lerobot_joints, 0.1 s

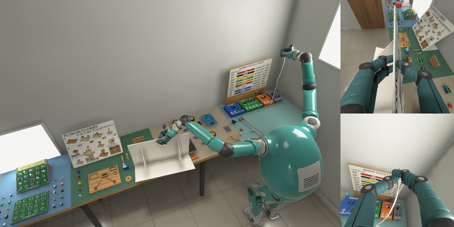R joints 129 64 -20 89 45 -104 98, 566 -297 1462, 97 -7 -23, 1 -93 36, 0, tips 0 -5 142, 12 -3 143, -12 14 148. L joints 81 134 -54 72 -103 73 -40, 288 850 1216, 15 77 -62, 98 -18 2, 0, tips 0 5 145, 12 -11 145, -12 -6 145. Torso joints 398. Base. Camera -691 1020 2305, 73 -20 -66, -33 -94 -8
{"right_j1.pos": 128.7, "right_j2.pos": 64.4, "right_j3.pos": -20.0, "right_j4.pos": 89.0, "right_j5.pos": 44.6, "right_j6.pos": -104.3, "right_j7.pos": 97.5, "right_grip.pos": 0, "right_thumb_x.pos": 0.0, "right_thumb_y.pos": -4.6, "right_thumb_z.pos": 142.4, "right_index_x.pos": 11.5, "right_index_y.pos": -3.0, "right_index_z.pos": 143.2, "right_middle_x.pos": -11.5, "right_middle_y.pos": 14.1, "right_middle_z.pos": 147.5, "left_j1.pos": 80.8, "left_j2.pos": 134.5, "left_j3.pos": -53.6, "left_j4.pos": 72.0, "left_j5.pos": -103.1, "left_j6.pos": 73.3, "left_j7.pos": -39.5, "left_grip.pos": 0, "left_thumb_x.pos": 0.0, "left_thumb_y.pos": 5.2, "left_thumb_z.pos": 144.5, "left_index_x.pos": 11.5, "left_index_y.pos": -10.6, "left_index_z.pos": 145.5, "left_middle_x.pos": -11.5, "left_middle_y.pos": -6.5, "left_middle_z.pos": 145.2, "t1.pos": 397.6, "forward.pos": 0.0, "left.pos": 0.0, "turn_left.pos": 0.0}

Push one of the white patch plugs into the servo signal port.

{"right_j1.pos": 128.6, "right_j2.pos": 64.4, "right_j3.pos": -20.0, "right_j4.pos": 88.9, "right_j5.pos": 44.6, "right_j6.pos": -104.2, "right_j7.pos": 97.5, "right_grip.pos": 0, "right_thumb_x.pos": 0.0, "right_thumb_y.pos": 20.9, "right_thumb_z.pos": 125.6, "right_index_x.pos": 11.5, "right_index_y.pos": -20.0, "right_index_z.pos": 132.2, "right_middle_x.pos": -11.5, "right_middle_y.pos": -15.4, "right_middle_z.pos": 132.2, "left_j1.pos": 80.8, "left_j2.pos": 134.5, "left_j3.pos": -53.5, "left_j4.pos": 72.1, "left_j5.pos": -103.1, "left_j6.pos": 73.4, "left_j7.pos": -39.6, "left_grip.pos": 0, "left_thumb_x.pos": 0.0, "left_thumb_y.pos": -20.7, "left_thumb_z.pos": 127.6, "left_index_x.pos": 11.5, "left_index_y.pos": 10.5, "left_index_z.pos": 134.5, "left_middle_x.pos": -11.5, "left_middle_y.pos": 20.6, "left_middle_z.pos": 128.1, "t1.pos": 397.7, "forward.pos": 0.0, "left.pos": 0.1, "turn_left.pos": 0.0}
